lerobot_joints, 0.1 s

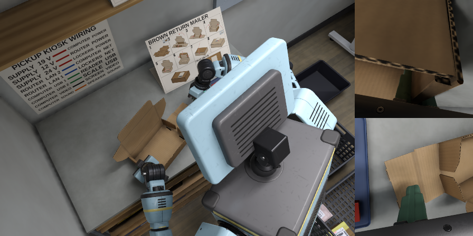R joints 52 57 -41 107 82 -82 42, 441 -279 918, 4 39 -92, 9 91 40, 0. L joints 43 18 -49 100 9 -75 48, 524 75 835, 60 -13 -79, 10 99 -8, 9. Torso joints 483. Base. Camera 67 326 2134, 30 -37 -88, -84 -53 -6
{"right_j1.pos": 52.4, "right_j2.pos": 56.9, "right_j3.pos": -41.2, "right_j4.pos": 106.7, "right_j5.pos": 82.4, "right_j6.pos": -81.9, "right_j7.pos": 41.9, "right_grip.pos": 0, "left_j1.pos": 43.0, "left_j2.pos": 17.6, "left_j3.pos": -49.1, "left_j4.pos": 100.3, "left_j5.pos": 8.6, "left_j6.pos": -74.7, "left_j7.pos": 47.9, "left_grip.pos": 8, "t1.pos": 483.5, "forward.pos": 0.0, "left.pos": 0.0, "turn_left.pos": 0.0}

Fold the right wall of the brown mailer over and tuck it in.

{"right_j1.pos": 47.9, "right_j2.pos": 59.9, "right_j3.pos": -38.5, "right_j4.pos": 100.1, "right_j5.pos": 87.6, "right_j6.pos": -77.6, "right_j7.pos": 31.0, "right_grip.pos": 0, "left_j1.pos": 42.3, "left_j2.pos": 18.4, "left_j3.pos": -47.8, "left_j4.pos": 100.7, "left_j5.pos": 10.4, "left_j6.pos": -72.8, "left_j7.pos": 48.0, "left_grip.pos": 0, "t1.pos": 483.3, "forward.pos": 0.0, "left.pos": -0.1, "turn_left.pos": 0.0}
